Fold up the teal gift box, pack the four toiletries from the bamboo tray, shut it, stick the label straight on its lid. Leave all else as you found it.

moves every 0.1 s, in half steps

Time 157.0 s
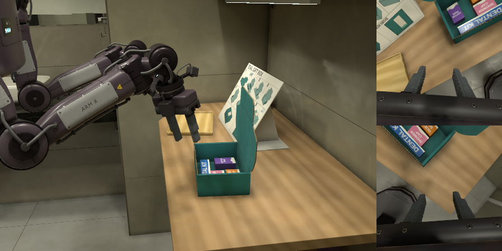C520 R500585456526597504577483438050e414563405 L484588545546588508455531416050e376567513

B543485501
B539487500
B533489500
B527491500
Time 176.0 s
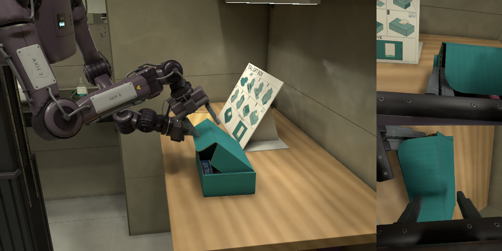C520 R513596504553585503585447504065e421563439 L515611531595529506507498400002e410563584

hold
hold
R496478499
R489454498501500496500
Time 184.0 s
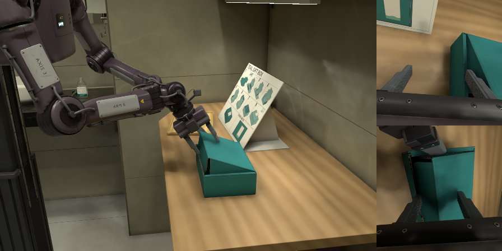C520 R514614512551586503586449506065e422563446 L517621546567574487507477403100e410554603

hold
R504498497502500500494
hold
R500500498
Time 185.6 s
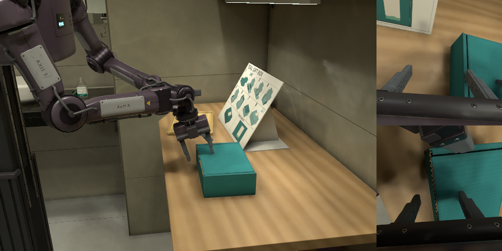C520 R507622511527596502596473506071e420563456 L517621545567574487507477403100e410554603

hold
hold
R500472498504508499493 L494486501511504502493
R498446498510516498500 L494462501516506499500
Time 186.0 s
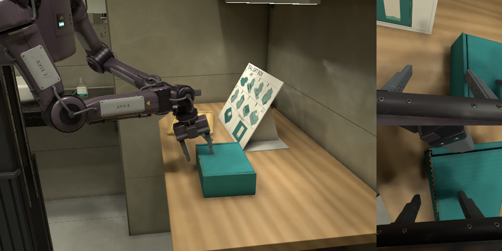C520 R507621511527596502596473503070e420564456 L516621546566574488506479402100e410554603

R497448496514524497493 L496452503519508494500
R493466493515528495500 L493464503521512494500
R495474493517532493493 L493474507521512492493
R494480491519532494500 L493480507521512492500
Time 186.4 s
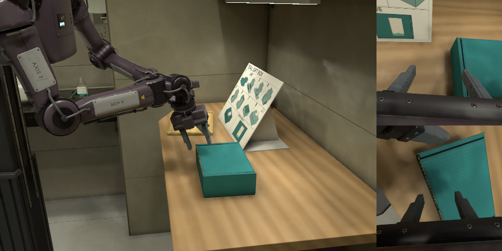C520 R507612510531595507594471480056e415565455 L516613547568573494498494400086e411550607

R496484489519532494493 L494484509521512492493
R495488487517532495500 L494486509521512492500
R493488487517532495493 L494486509521512492493
R493486485517532495500 L491484508519512492500
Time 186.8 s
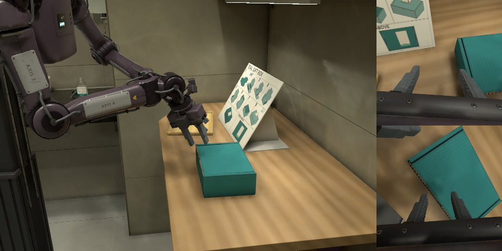C520 R506609508537592512584473454042e409566455 L515610549572569499489510401072e412547611

R493482483517532493493 L491482506519512492493
R492480481517532493500 L493480503521512492500e515482514
R493480475517530495493e469502510 L490480502521512492493
R496480466517530495500 L488478500521512492500
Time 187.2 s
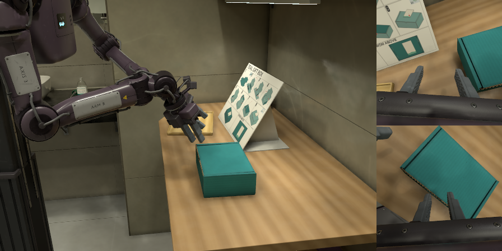C520 R505605504544588515569477432028e402567455 L513606551576565502480526405058e414543614

R496478458517532495493 L484476499519512492493
R496476448519532494500 L482476499519510490500
R496476438519532494493 L479474496521512490493
R498480435515530495500 L477476494519512492500
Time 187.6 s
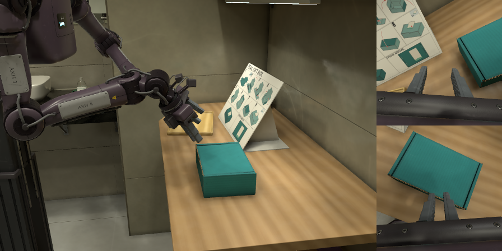C520 R505600493551584516549486414014e392567457 L509601551580560504474541413044e416540616

R498486458509518496494e483500495 L485486497511506496493
Re500504469
Re511504459
R501500496500502500497e511502461 L500498498502500500493
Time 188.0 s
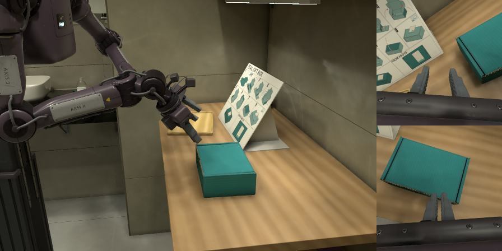C520 R505598488554583515542489410006e391567452 L508599551581558505472546415037e416539617

R499492472506512497500e494500479 L489488496507504497500
R499480439513522495500e469496510 L477478494515510493500
R497474419517530495500e459494540 L470474493519512492500
R496474413517532495500e466492557 L470474491519512492500
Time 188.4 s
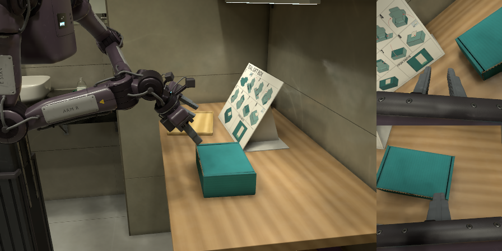C520 R505595477558580513528495404000e385567453 L504595550584555505469555422030e417538617

R497486440511522496500e481494542 L480484493513506493500
R500496476e497498515 L493492497506502497500
R501500496e504502499
Re504502497
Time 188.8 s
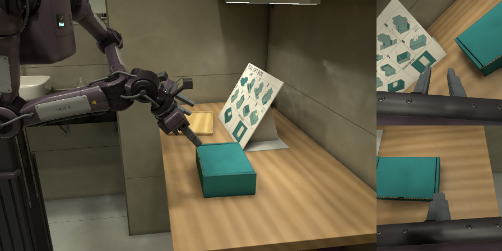C520 R505593469561579511518500402000e383566459 L502593549585552506468560427030e418538617

hold
hold
hold
B500503498
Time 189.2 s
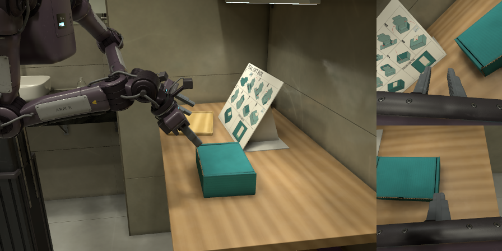C520 R505593469561579511518500402000e382566459 L502593549585552506468560427030e418539617

B500510493
B500520486
B499529480
B499536475
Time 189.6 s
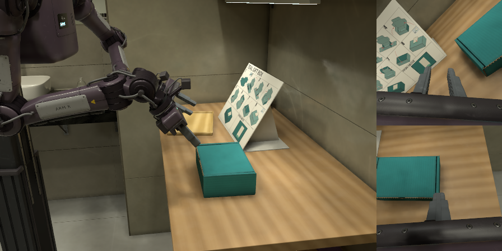C520 R503594471561579509515500401000e381566466 L503593551585552503465560428030e422539623

B500542471
B500548467
B500553464
B500556461
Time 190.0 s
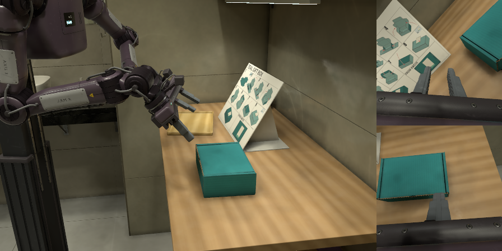C520 R499593480562579503505500400000e377566487 L507593560585552494458560432030e433539639

L498500502 B500558459
B500559459
B501558460
B501556461
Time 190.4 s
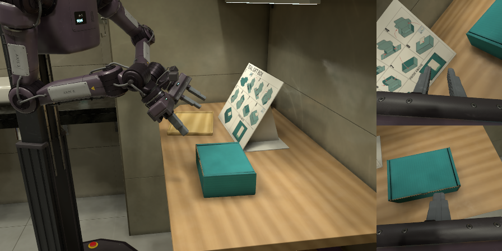C520 R496593492562579495492500400000e375566513 L513593570584552483450560437030e450539657

B500553463
B500548466
B500542470
B500536475
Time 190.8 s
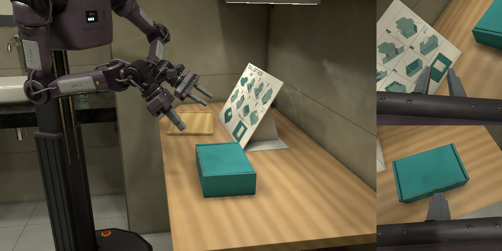C520 R494593501561579488482500402000e376566535 L520593577581552475444560443030e465539670

B499529480
B499520486
B500511492
hold
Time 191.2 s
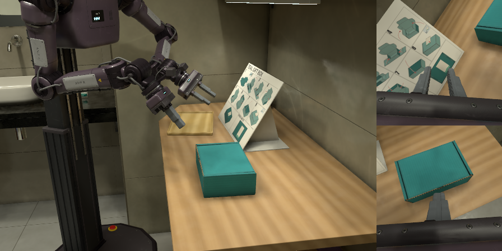C520 R493593505560579486477499403000e377566545 L522593580580552471441560445030e473539675

hold
hold
hold
hold
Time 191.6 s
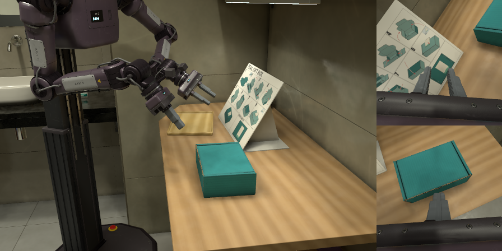C520 R493593504560579486477500403000e377566544 L522593579580552471441560446030e473539675

hold
hold
hold
hold
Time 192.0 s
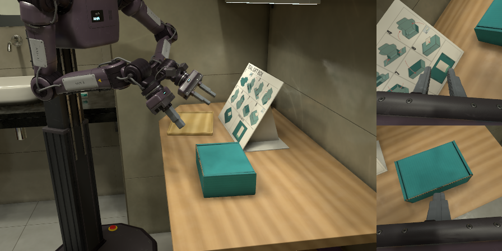C520 R493593505560579486477500403000e377566544 L522593579580552471441560446030e473539675

hold
Le478516504
Le460528505
Le454530506
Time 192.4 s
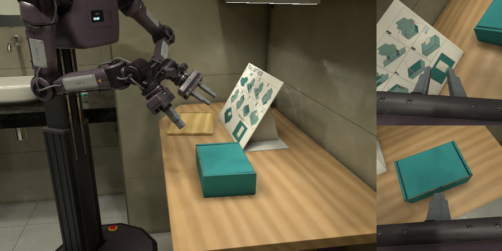C520 R493593505560579486477500403000e377566544 L522594579580553471441560446030e468542676

Le456530502
Le453530501
L498498498e451530499
Le448528495
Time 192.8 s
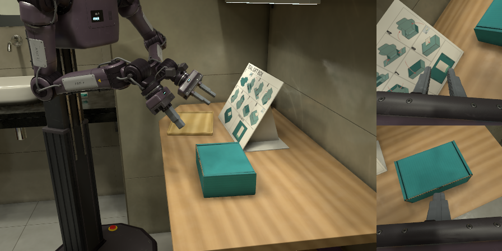C520 R493593505560579486477500403000e377566544 L522593579580553471441560446030e458548676

Le450526493
hold
L498498500e489508498
hold
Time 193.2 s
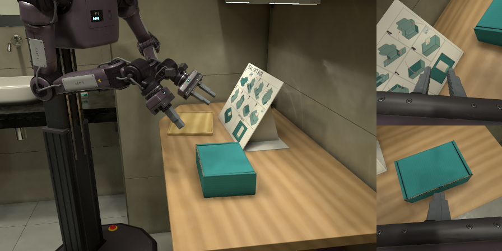C520 R493593505560579486477500403000e377566544 L522593579580552471441560446030e451552676

hold
hold
L519490523511490504500
L540484550522480510500
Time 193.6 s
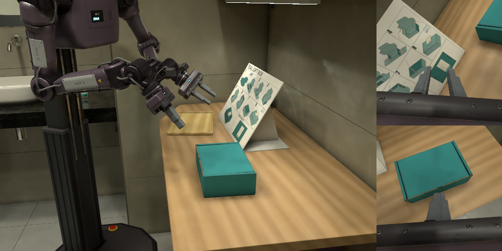C520 R493593505560579486477500403000e377566544 L524593581580554475442561446030e451552675

L554482569527476515500
L556484583526478518500
L552488594524482520500
L539496602525486524500
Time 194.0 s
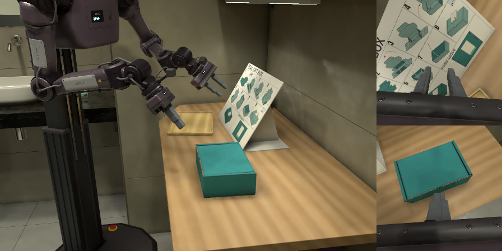C520 R493593504560579486477500403000e377566544 L536590599574567499442563449030e454550676

L524504609523492524500
L510512610519498525500
L503514611517504523500
L501512612515508517500
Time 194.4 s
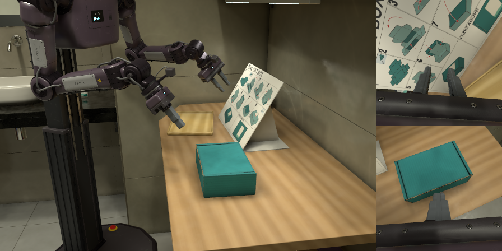C520 R493593505560579486477500403000e377566544 L540592623560580511431558457030e434559670

L501510612514512510500
L504508611515514503500
L508512610515514493500e456504480
L514514609515512483500e463492509
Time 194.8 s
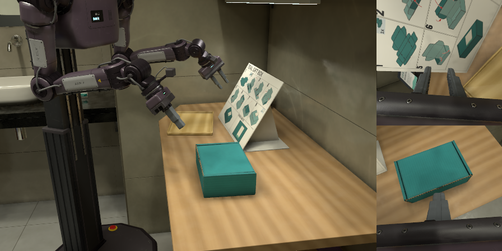C520 R493593505560579486477500403000e377566544 L541596647558580513425560471030e421563660

L520520606516508477500e470480536
L527526601515506471500
L530534596515504469500
L534540593515502469500
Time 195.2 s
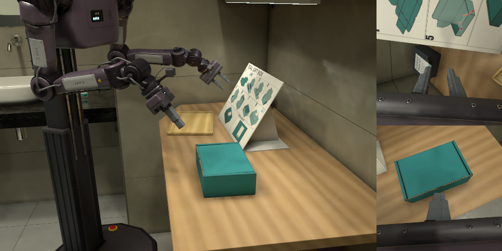C520 R493593505560579486477500403000e377566544 L546602670573565518437576482030e416558668

L537542591514500467500
L542542586516498465500
L553544576516498465500
L558540562516498468500
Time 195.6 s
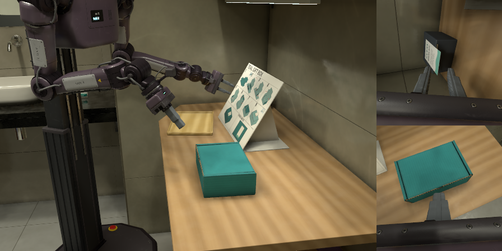C520 R493593505560579486477500403000e377566544 L556613689587543525458590492030e423558670

L537522536512498479500
L512504510
hold
hold
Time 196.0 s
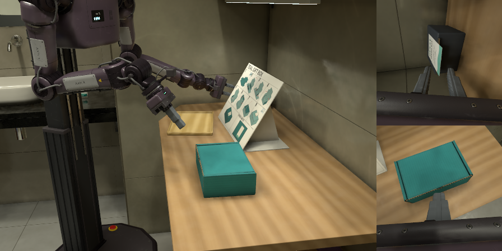C520 R493593505560579486477500403000e377566545 L561616694590534527466594496030e430560668

hold
hold
L502496500
L502496500
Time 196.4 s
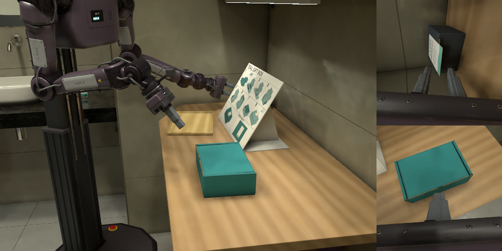C520 R493593505560579486477500403000e377566545 L561616694590534527466594496030e430560668

hold
hold
hold
hold
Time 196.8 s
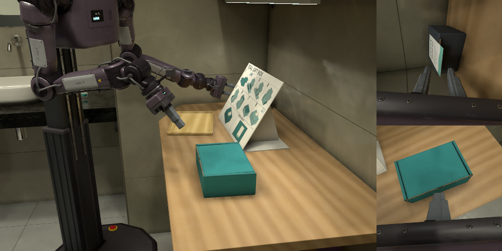C520 R493593505560579486477500403000e377566545 L561616694590534527466594496030e430560668

L521504506
L543512512
L545508510500498500500
L531502504
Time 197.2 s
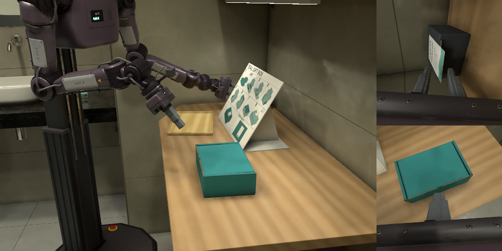C520 R493593505560579486477500403000e377566544 L569618696590534528466594496030e439560667

L518498499
L508496499
hold
hold
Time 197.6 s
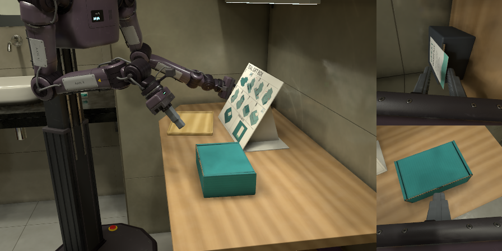C520 R493593505560579486477500403000e377566545 L572618696590534528466594496030e442559666

L498498498500500500493
hold
hold
hold
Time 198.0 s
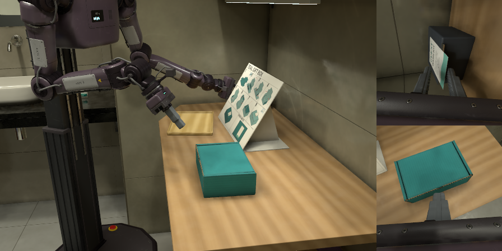C520 R493593505560579486477500403000e377566545 L572618696590534528466594496030e442559666

hold
L498496500500500500493
hold
L498498498500500498494
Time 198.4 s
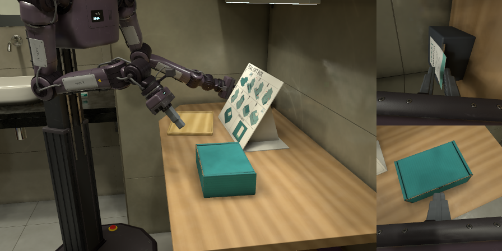C520 R493593505560579486477500403000e377566545 L572618696590534528466594496016e443559666

hold
L498498498500500500497
hold
L498496498500500500497
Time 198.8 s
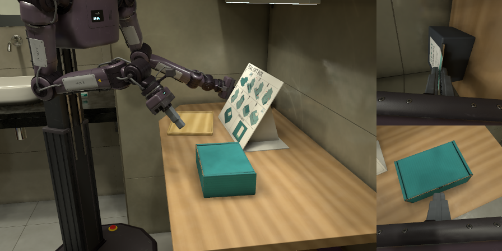C520 R493593505560579486477500403000e377566545 L572618696590534528466594496004e443559666

hold
L496500499
hold
L496494499
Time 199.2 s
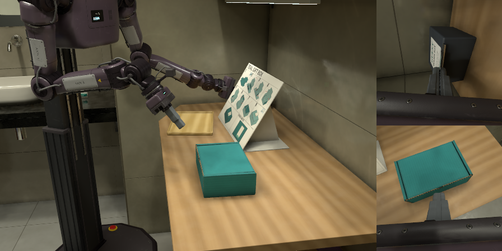C520 R493593505560579486477500403000e377566545 L572618696590533528466594496000e443559666

L496486499
L496476499
R496498499 L494466499
L487444498e472498511
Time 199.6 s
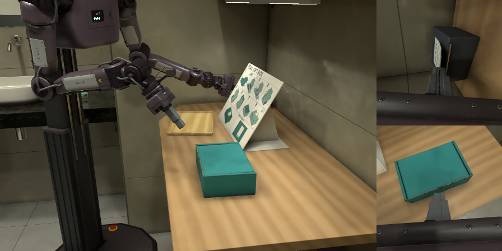C520 R493593505560579486477500403000e377566545 L572614696590534528466594496000e440559668

L481434495
L485456497
L494484499
hold
